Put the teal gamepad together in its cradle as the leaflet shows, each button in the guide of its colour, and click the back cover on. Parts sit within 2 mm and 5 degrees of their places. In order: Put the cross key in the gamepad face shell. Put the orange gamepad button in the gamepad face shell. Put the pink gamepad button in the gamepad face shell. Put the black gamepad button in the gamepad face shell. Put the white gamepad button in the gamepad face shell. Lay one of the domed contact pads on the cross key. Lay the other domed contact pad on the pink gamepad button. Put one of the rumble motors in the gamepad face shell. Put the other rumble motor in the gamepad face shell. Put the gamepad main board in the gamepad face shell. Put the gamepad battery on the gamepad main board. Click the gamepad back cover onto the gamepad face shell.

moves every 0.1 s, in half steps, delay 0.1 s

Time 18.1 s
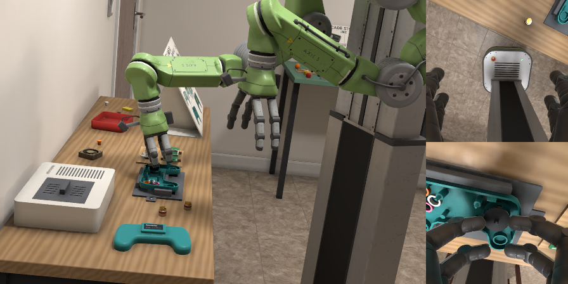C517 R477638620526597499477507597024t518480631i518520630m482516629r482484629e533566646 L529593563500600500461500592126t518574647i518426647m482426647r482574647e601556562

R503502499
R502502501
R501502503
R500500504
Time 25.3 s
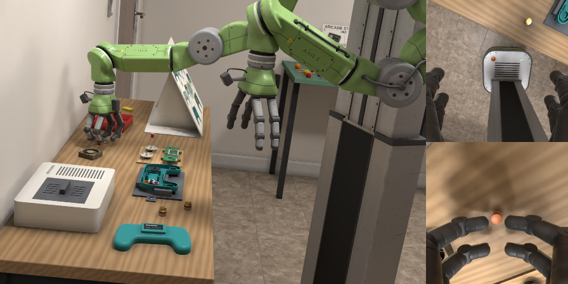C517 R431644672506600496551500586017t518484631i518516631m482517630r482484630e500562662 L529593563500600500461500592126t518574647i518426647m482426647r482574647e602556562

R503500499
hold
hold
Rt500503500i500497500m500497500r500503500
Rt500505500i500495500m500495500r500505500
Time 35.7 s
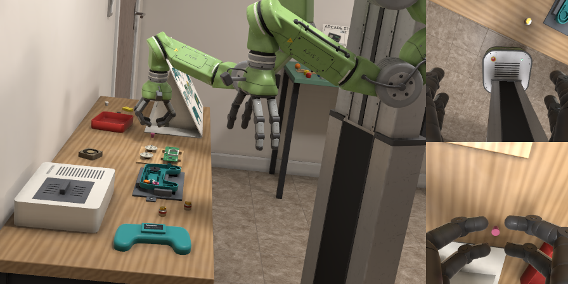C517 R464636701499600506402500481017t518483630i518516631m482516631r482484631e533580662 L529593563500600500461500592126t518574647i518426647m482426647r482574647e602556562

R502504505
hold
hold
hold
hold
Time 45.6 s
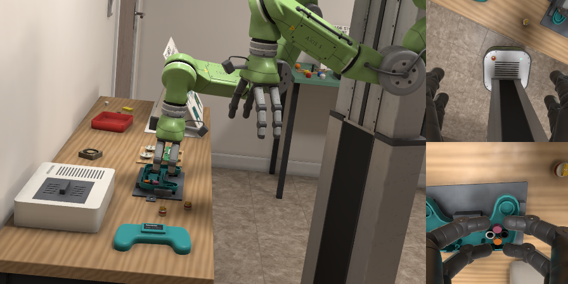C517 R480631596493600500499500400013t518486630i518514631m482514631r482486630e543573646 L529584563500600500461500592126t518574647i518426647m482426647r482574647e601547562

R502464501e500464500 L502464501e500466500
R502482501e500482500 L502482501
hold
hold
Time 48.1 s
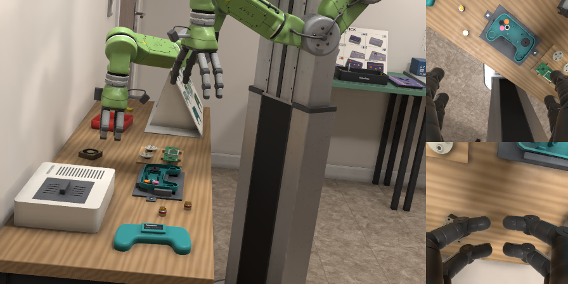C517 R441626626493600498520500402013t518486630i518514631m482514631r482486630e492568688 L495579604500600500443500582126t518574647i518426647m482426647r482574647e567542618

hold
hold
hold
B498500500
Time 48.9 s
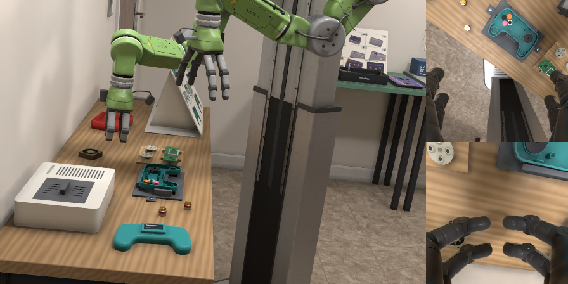C517 R448627628494600499522500402013t518486630i518514631m482514631r482486630e500568692 L503580607500600500441500581126t518574647i518426647m482426647r482574647e576542623

B477502507
hold
hold
hold
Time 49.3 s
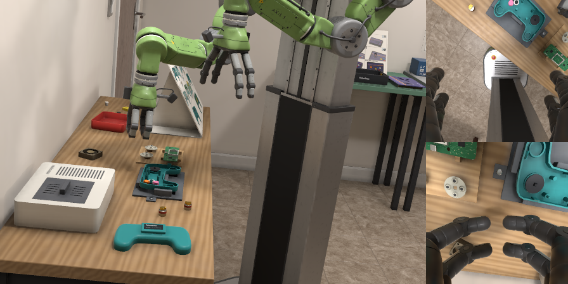C517 R457625631493600498523500403013t518486630i518514631m482514631r482486630e504568694 L512579611499600500440500580126t518574647i518426647m482426647r482574647e581542626

hold
hold
hold
hold
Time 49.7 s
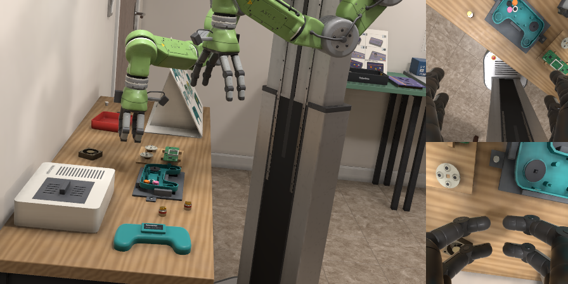C517 R454626630494600498523500403013t518486630i518514631m482514631r482486630e504568694 L509579609500600500440500580126t518574647i518426647m482426647r482574647e581542626

hold
hold
hold
hold
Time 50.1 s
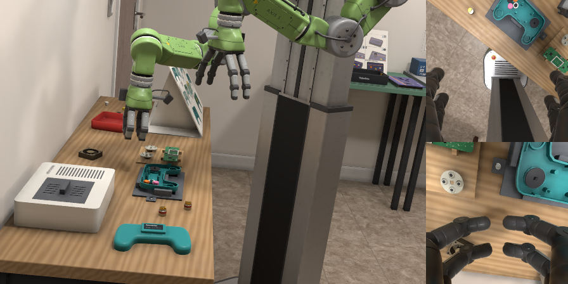C517 R455626630493600498523500403013t518486630i518514631m482514631r482486630e504568694 L510579610500600500440500580126t518574647i518426647m482426647r482574647e581542626

hold
hold
hold
hold
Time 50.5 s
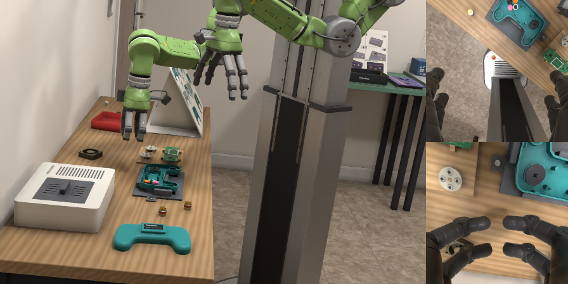C517 R455626630493600498523500403013t518486630i518514631m482514631r482486630e504568694 L510579609500600500440500580126t518574647i518426647m482426647r482574647e581542626

hold
hold
hold
hold
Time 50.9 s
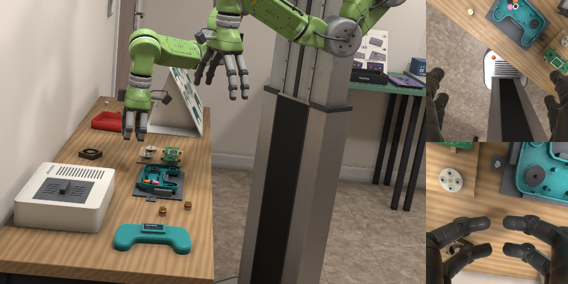C517 R455626630493600498523500403013t518486630i518514631m482514631r482486630e504568694 L510579609500600500440500580126t518574647i518426647m482426647r482574647e581542626

hold
hold
hold
hold
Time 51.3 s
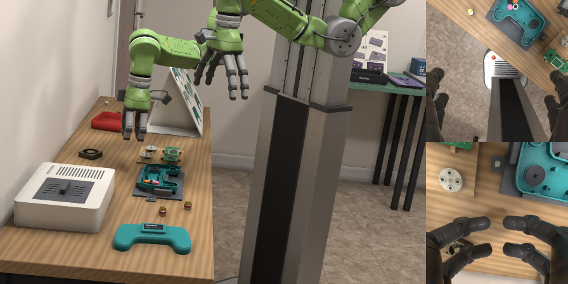C517 R455626630493600498523500403013t518486630i518514631m482514631r482486630e504568694 L510579609500600500440500580126t518574647i518426647m482426647r482574647e581542626

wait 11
R497500503
R489502507
R477506509502498501500
R466508513
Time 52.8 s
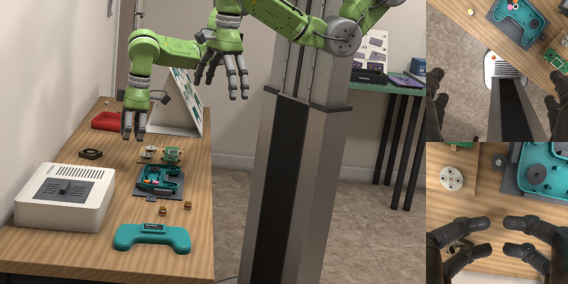C517 R453627631493600498523500403013t518486630i518514631m482514631r482486630e503568693 L510579609500600500440500580126t518574647i518426647m482426647r482574647e581542626

R456510518502498501500
R449510525503498500500
R444508531
R445508537500498500500
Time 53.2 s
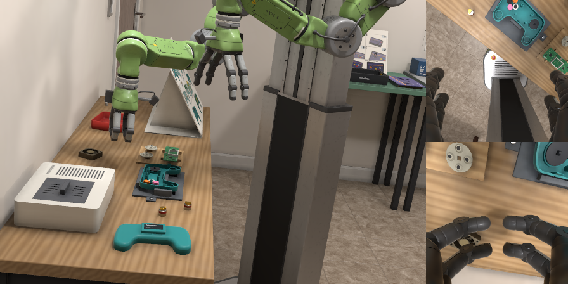C517 R443629635494600500525502403013t518486630i518514631m482514631r482486630e499567691 L510579609500600500440500580126t518574647i518426647m482426647r482574647e581542626

R448506542
R453502546
R460500547
R467498545499498502500
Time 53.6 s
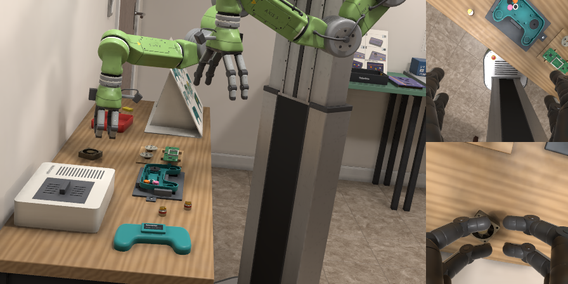C517 R432630644494600499526501403013t518486630i518514631m482514631r482486630e497567692 L510579609500600500440500580126t518574647i518426647m482426647r482574647e581542626

R475496542
R483494535499500502500
R489496528
R496496517
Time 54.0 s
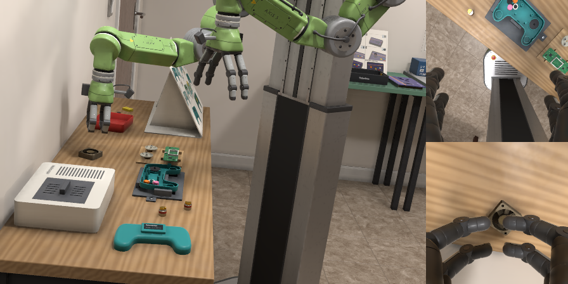C517 R427630652494600498526500404013t518486630i518514631m482514631r482486630e497567694 L510579610500600500440500580126t518574647i518426647m482426647r482574647e581542626

R499498507
hold
hold
hold
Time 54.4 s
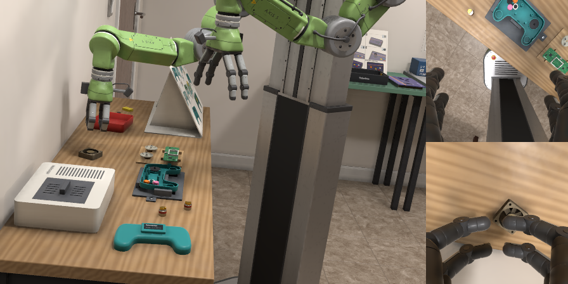C517 R426629654493600498526500404013t518486630i518514631m482514631r482486630e497567694 L510579609500600500440500580126t518574647i518426647m482426647r482574647e581542626

hold
R502498501
hold
R504498501
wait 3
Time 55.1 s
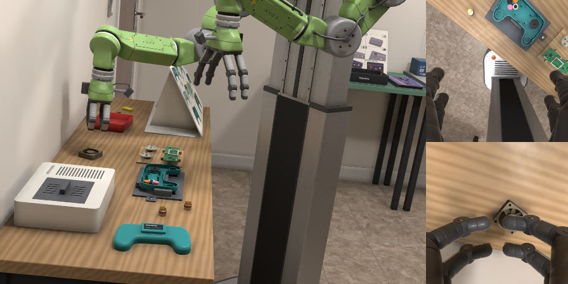C517 R427629654493600498526500404013t518486630i518514631m482514631r482486630e497567694 L510579609500600500440500580126t518574647i518426647m482426647r482574647e581542626

R500492506t500498500i500502500m500502500r500497500 L503500497500494500500t500495500i500505500m500505500r500495500
R498486511 L504500493500488500500t500490500i500510500m500510500r500490500
R497474521m500502500r500498500 L503500490500482500500t500488500i500512500m500512500r500488500e494510500
R497462531500500497500 L503500487500478500500t500490500i500511500m500511500r500489500e492514501
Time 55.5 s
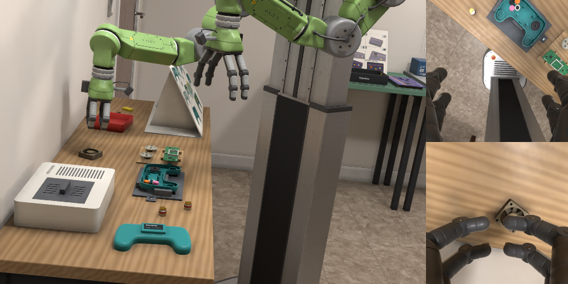C517 R426627655493600498526500404016t518484630i518516631m482516631r482484630e497567695 L510579608500600500436500577117t518566647i518434647m482434647r482566647e580543626

R496448544501502496500 L504500480500470500500t500493500i500511500m500511500r500489500
R494436556501500496500 L505502475501462498500t500495500i500511500m500511500r500489500
R497426568502500494500 L506508471501458498500t500495500i500511500m500511500r500489500
R496418578504500493500 L505510470500456500500t500494500i500511499m500511499r500489499
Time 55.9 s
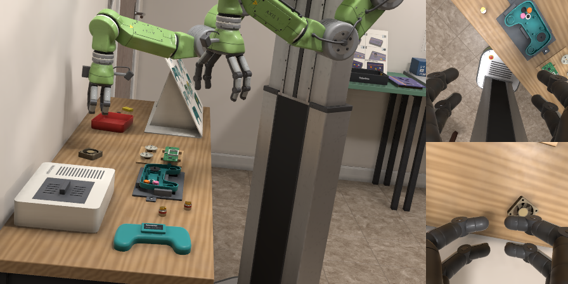C517 R425616665495600498526499403016t518484630i518516631m482516631r482484630e498564697 L510580604501600501419500559093t518557647i518447647m482447647r482553647e578545626

R498418588502500491500 L505512467500454500500t500493500i500511494m500511494r500489494
R500424595501500490500e495480506 L505516467500452500500t500492500i500512489m500512489r500488489e490508499
R503438605502500489500e489490507 L505522467500452500500t500491498i500513485m500513485r500487485e492508501
R503454610500500487500e486496507 L503526466500452500500t500491494i500511489m500511489r500489489e489514498
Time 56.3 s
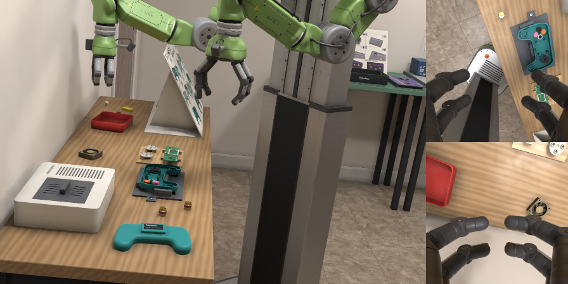C517 R425599684501600498526498403016t518484630i518516631m482516631r482484630e496559700 L511583597500600502404500528069t518548647i518463639m482463639r482537639e576547627

R508476617499496486500 L503530463500454500500t500491491i500503494m500503494r500497494
R517492622496492483500 L503532463500454500500t500491488i500503498m500503498r500497498
R525500621492488482500 L503534463500452500500t500489489i500503500m500503500r500497500
R531502618487482484500 L504534461500452500500t500491494i500501500m500501500r500499500
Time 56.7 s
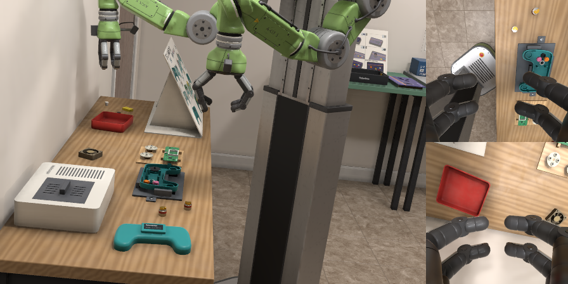C517 R427595709511599495529492405016t518484630i518516631m482516631r482484630e494551705 L511590589500600503400500493048t518535635i518471630m482471630r482529630e573553626

R535502619483476486500 L504536461500452500500t500496503i500508498m500508498r500492498
R537502616479470485500 L504538461500454500500t500505503i500501500m500501500r500499500
R540502616475466486500 L505538460500452500500t500501498
R540502616472460489500 L504536459499452502500t500498495
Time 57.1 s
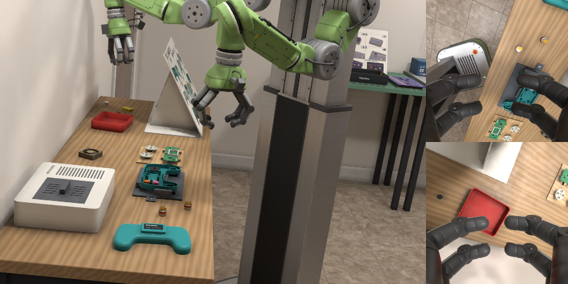C517 R435595733523596483544474414016t518484630i518516631m482516631r482484630e489540713 L512598580499600504409501459041t518532635i518475630m482475630r482525630e569560623

R544502611467450495500e460436566 L504536459499452502500t500496497
R543504600462438502500e463452565 L505538460499454502500
R532508564464426511500 L507538458500454500500t500498500
R518514526469418521500 L508538457500452500500
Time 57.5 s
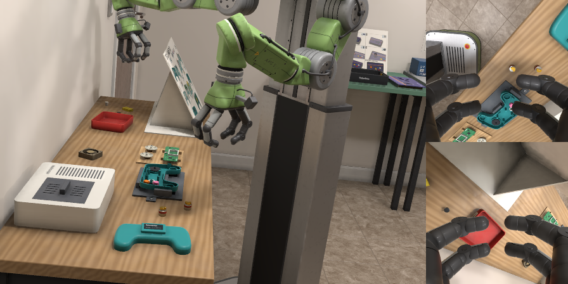C517 R443596755534589470572455447016t518484630i518516631m482516631r482484630e481531726 L512607571497600503429500430039t518528631i518473630m482473630r482527630e566567620

R506524502474414528500 L508534454499452502500
R501538496475414529500 L509534452500452503500
R494548498478414529500 L508530454500454503500
R489554504480414530500 L507528458499456502500
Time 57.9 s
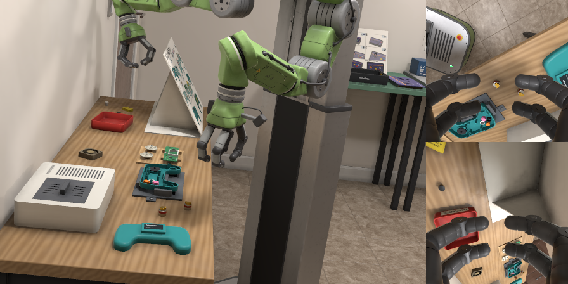C517 R444603756535590474594467510016t518484630i518516631m482516631r482484630e481532725 L513614562495600503458501409038t518527631i518473630m482473630r482527630e564570617

R486560507482414530500e508546488 L507524461499456502500e495486490
R482562508485414530500 L508518462499458502500
R481562507489414528500 L509514471499466502500
R478562507492416525500 L507512477499474502500
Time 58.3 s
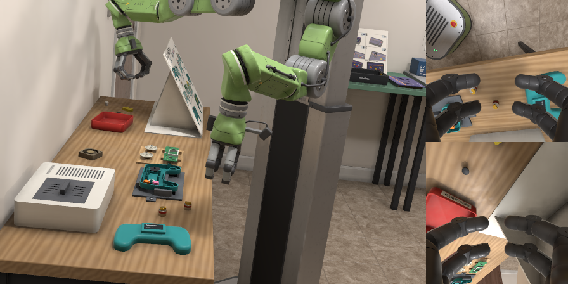C517 R440616757530594483572489568016t518484630i518516631m482516631r482484630e481540723 L514619553493600501488501401038t518527631i518473630m482473630r482527630e563568614

R478556505496424523500 L506508481499482502500
R478548505499434520500 L506506487500486500500
R482538506501446514500 L505504491
R485530505501458511500 L503500497
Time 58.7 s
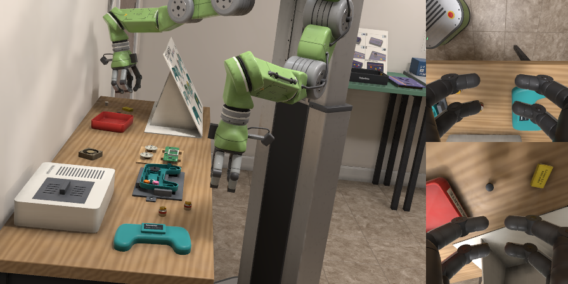C517 R434627759523597494528500596016t518484630i518516631m482516631r482484630e481544721 L515621550493600501501501400038t518527631i518473630m482473630r482527630e562568613

R489520504501472508500
R495512503502484504500
R499502502502492504500 L503498500
hold
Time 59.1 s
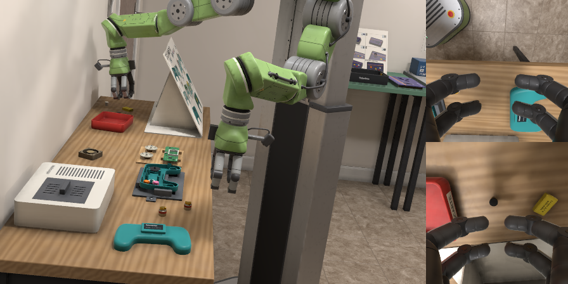C517 R432632760520598498509500600016t518484630i518516631m482516631r482484630e481546721 L515621550493600500501500400038t518527631i518473630m482473630r482527630e562568613

R503498500 L503500500500498500500
hold
hold
hold
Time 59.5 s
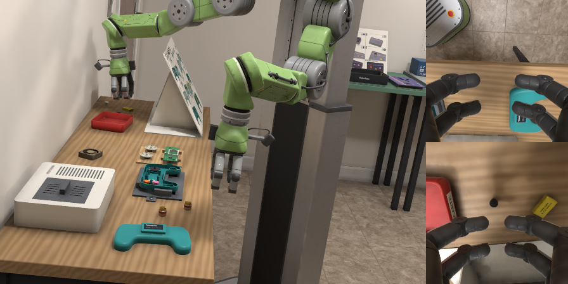C517 R432632760519598499509500600016t518484630i518516631m482516631r482484630e482546721 L515621550493600500502500400038t518527631i518473630m482473630r482527630e562568613

hold
L504498501
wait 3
R503500497500500497500
R504504495
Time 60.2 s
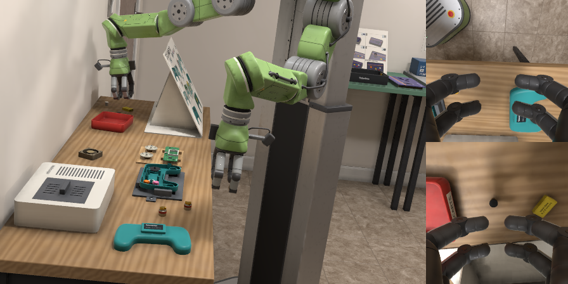C517 R432632760519598499509500600016t518484630i518516631m482516631r482484630e481546721 L515621550493600500502500400038t518527631i518473630m482473630r482527630e562568613

R505506494500500497500
R504508495
R503510500
R502510501
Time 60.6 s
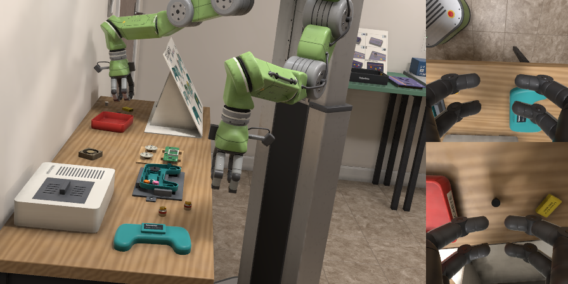C517 R433633759521598499509500600016t518484630i518516631m482516631r482484630e481546721 L515621550493600500502500400038t518527631i518473630m482473630r482527630e562568613

R503510500
R504510498
R501510498
R500510500
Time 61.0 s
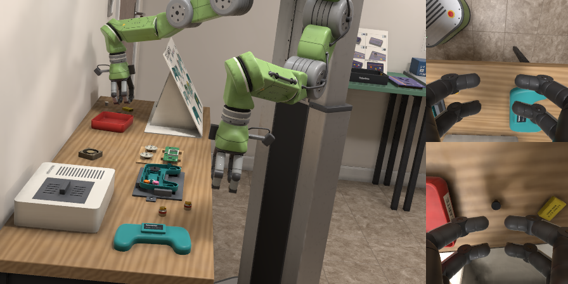C517 R433636759521598498509500600016t518484630i518516631m482516631r482484630e480547721 L515621550493600500502500400038t518527631i518473630m482473630r482527630e562568613

R502510501
R502510501
R503510500
R504510498
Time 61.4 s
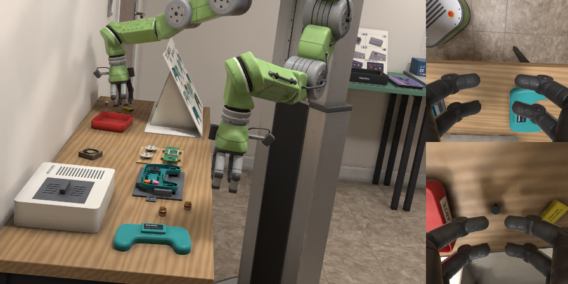C517 R432638759521598499509500600016t518484630i518516631m482516631r482484630e480548721 L515621550493600500502500400038t518527631i518473630m482473630r482527630e562568613

R503510500
R502510501
R503510500
R502510501
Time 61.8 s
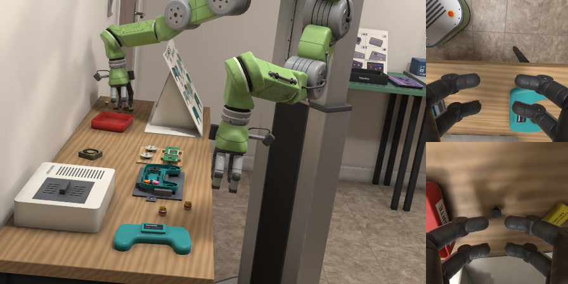C517 R433641759521598498509500600016t518484630i518516631m482516631r482484630e479549722 L515621550493600500502500400038t518527631i518473630m482473630r482527630e562568613

R503510500
R503510500
R501508498
R500506500
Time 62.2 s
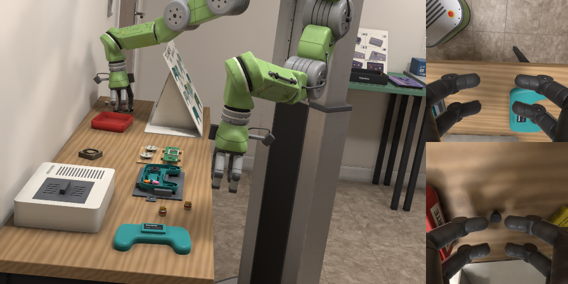C517 R433643759521598498509500600016t518484630i518516631m482516631r482484630e479550722 L515621550493600500502500400038t518527631i518473630m482473630r482527630e562568613

hold
R503500500
hold
hold
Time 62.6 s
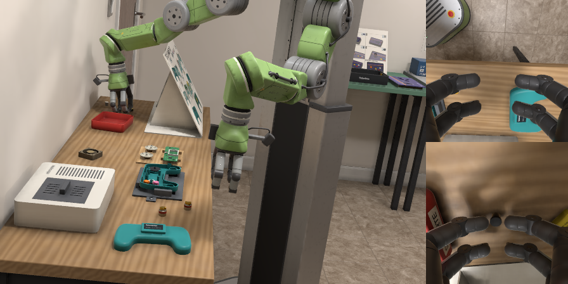C517 R432644759521598499509500600016t518484630i518516631m482516631r482484630e479550722 L515621550493600500502500400038t518527631i518473630m482473630r482527630e562568613

Rt500505500i500496500m500495500r500504500
Rt500506500i500495500r500505500
Ri500495500m500495500r500505500
Rt500503500i500495500m500495500r500505500
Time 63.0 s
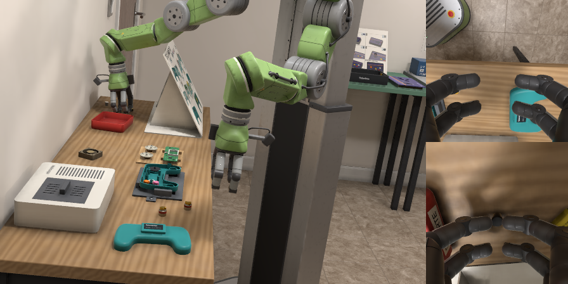C517 R432644759521598499509500600009t518488631i518513631m482512631r482488630e479550722 L515621550493600500502500400038t518527631i518473630m482473630r482527630e562568613

Rt500498500i500500499m500495500r500505500
Ri500500499m500495500r500505500
Rm500495500r500505500 L503498500
Rt500502499i500497499m500499499r500501499
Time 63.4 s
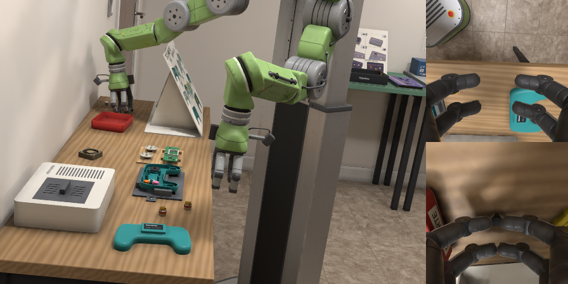C517 R433644759521598499509500600010t518487631i518513630m482507631r482493631e479550722 L515621550493600500502500400038t518527631i518473630m482473630r482527630e562568613

Rt500503499i500496499m500498498r500502498
Rt500504500i500497500m500497499r500503499 L503500500
Rt500502499i500498499m500497499r500503499
Ri500497498m500496499r500503499
hold
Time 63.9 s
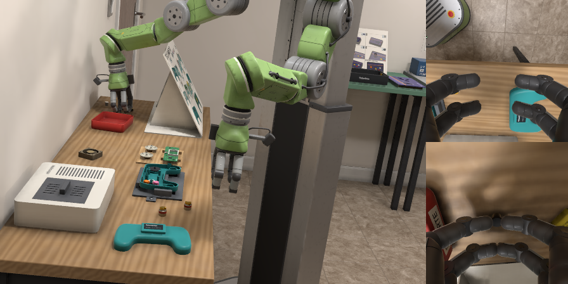C517 R433644758521598499509500600008t518488631i518512631m482506631r482493631e479550722 L515621549493600500502500400038t518527631i518473630m482473630r482527630e562568613

hold
R502492501m500497498
R503482500
R501466498
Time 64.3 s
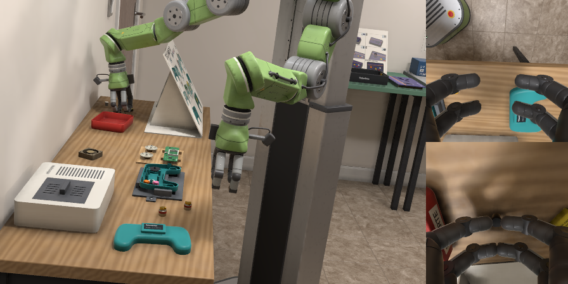C517 R432643759521598499509500600008t518488630i518512630m482506631r482493631e479550722 L515621550493600500502500400038t518527631i518473630m482473630r482527630e562568613

R501452493500502500500
R499442470498516499500
R500442442498532499500
R497454411500548497500
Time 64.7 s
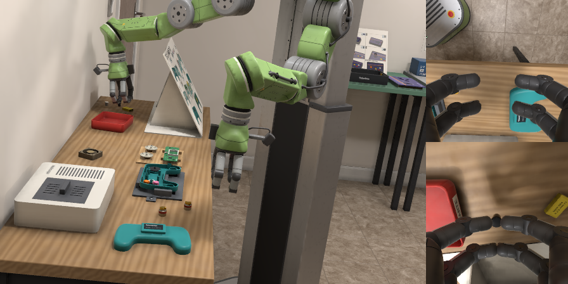C517 R432631752520598496520500598008t518488630i518512630m482506631r482493631e483547718 L515621550493600500502500400038t518527631i518473630m482473630r482527630e562568613

R497470387498560496500
R502486375497562497500
R509496373498558499500
R514502373498554499500
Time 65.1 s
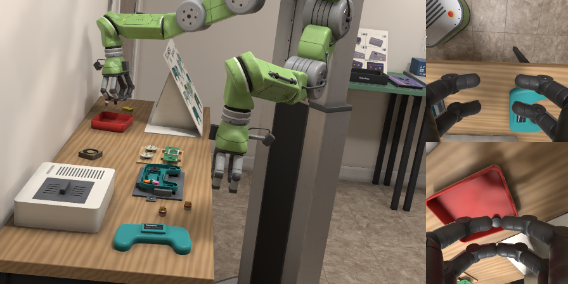C517 R432627727518598488559499581008t518488630i518512630m482506631r482493631e491549709 L515621549493600500502500400038t518527631i518473630m482473630r482527630e562568613

R519504374497552500500e551512468 Le500502500
R520504372497550500500
R519504374497548500500
R513502374497544500500
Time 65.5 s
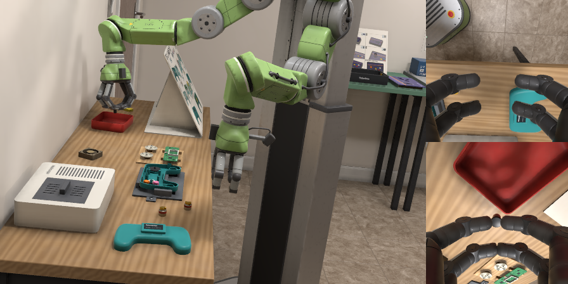C517 R435628700512598483584499555008t518488630i518512630m482506631r482493631e502551703 L516621549493600500502500400038t518527631i518473630m482473630r482527630e562569613

R510500374497542500500
R506500373497542500500
R504502375497542500500
R503500376499540502500
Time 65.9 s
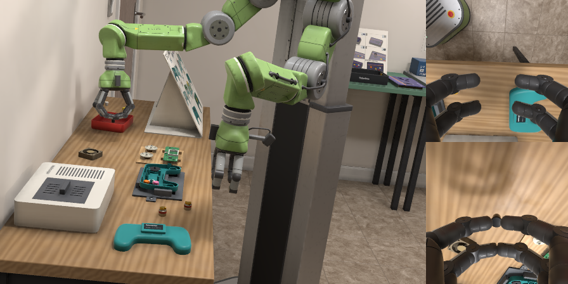C517 R436628673507598480596499527008t518488630i518512630m482506631r482493631e506555702 L515621549493600500502500400038t518527631i518473630m482473630r482527630e562569613

R506500376499536502500
R509500376496534502500
R512500376496532502500
R522500379497528500500
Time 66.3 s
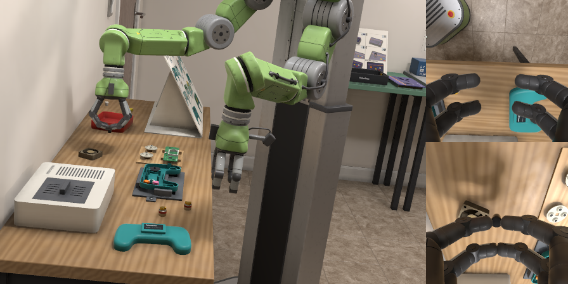C517 R437628647501598479600500503008t518488630i518512630m482506631r482493631e503557698 L515621549493600500502500400038t518527631i518473630m482473630r482527630e562569613

R535500382497524500500
R548500388497522500500e491502471
R560502393497520500500e493500468
R567504397497518500500e495502466
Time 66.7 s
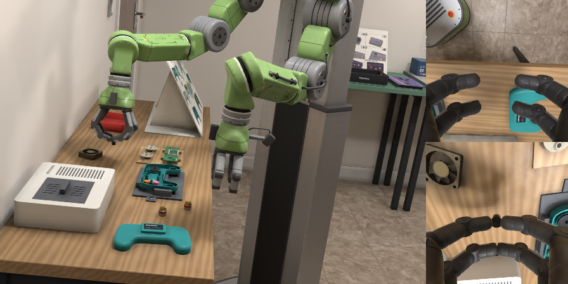C517 R446629623497598479599500486008t518488630i518512630m482506631r482493631e500558692 L515621549493600500502500400038t518527631i518473630m482473630r482527630e562569613

R572506401497516500500e497502463
R573508405497514500500
R575510409498512499500
R569510417498508499500
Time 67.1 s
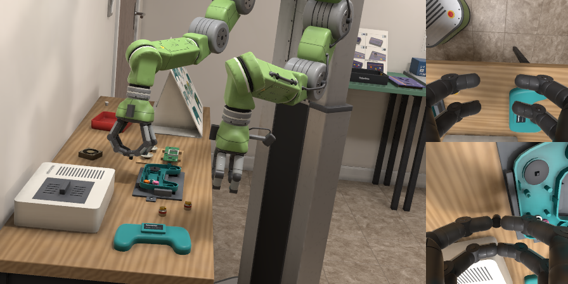C517 R461631602494598480597501476008t518488630i518512630m482506631r482493631e500558683 L516621549493600500502500400038t518527631i518473630m482473630r482527630e562569613

R560514430497506500500
R545520447
R533526465
R520524480
